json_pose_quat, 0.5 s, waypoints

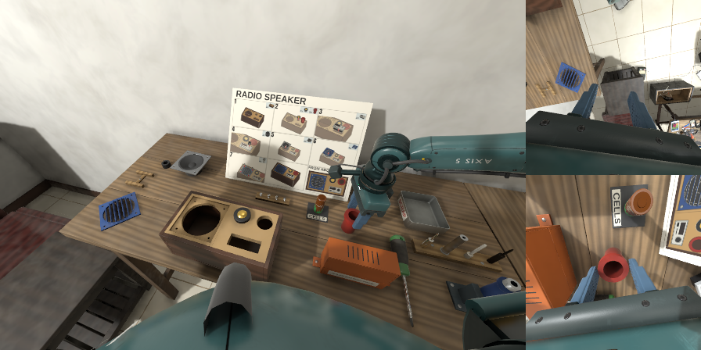R 383 -288 870, 0 0 -100, 98 -22 0, 52. L 332 441 1064, 0 0 -100, -67 74 0, 52. Base. Head -7 45. Camera 110 -10 1320, 70 -8 -71, -12 -99 0
{"right": {"position": [0.383, -0.288, 0.870], "rotation": [0.000, -0.779, -0.626, -0.001], "gripper": 0.052}, "left": {"position": [0.332, 0.441, 1.064], "rotation": [0.000, -0.362, 0.932, 0.000], "gripper": 0.052}, "base": [0.000, 0.000, 0.000], "head": [-0.118, 0.783]}

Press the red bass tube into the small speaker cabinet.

{"right": {"position": [0.383, -0.288, 0.893], "rotation": [0.000, -0.785, -0.620, -0.001], "gripper": 0.038}}
